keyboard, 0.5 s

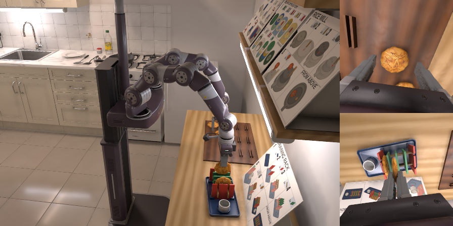R 253 812 1053, 2 100 3, 4 -3 100, 10. L 336 943 1583, 0 100 -3, -99 1 15, 94. Base. Camera 998, 0 46 89, 100 0 0

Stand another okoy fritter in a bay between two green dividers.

R> s4 k1 j1 x1 L> d2 f1 w4 i1
